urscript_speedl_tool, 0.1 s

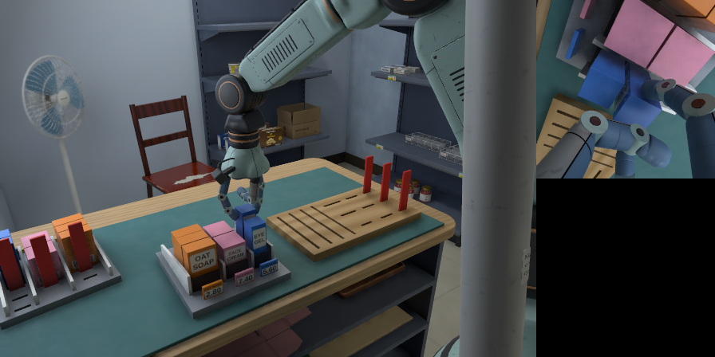R -52 388 722, 0 100 -1, -51 0 86, 38, tips 0 28 102, 23 12 149, -23 12 149. Base. Camera 1378, -1 40 92, 100 3 0

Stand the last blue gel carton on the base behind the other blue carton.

speedl(in_tool([0.004, -0.006, 0.040, 0.00, 0.00, 0.00]), a=5)
rq_move(214)
set_thumb([0.000, 0.000, 0.000])
set_index([0.000, 0.000, 0.000])
set_middle([0.000, 0.000, 0.000])
set_base([0.000, 0.000, 0.00])
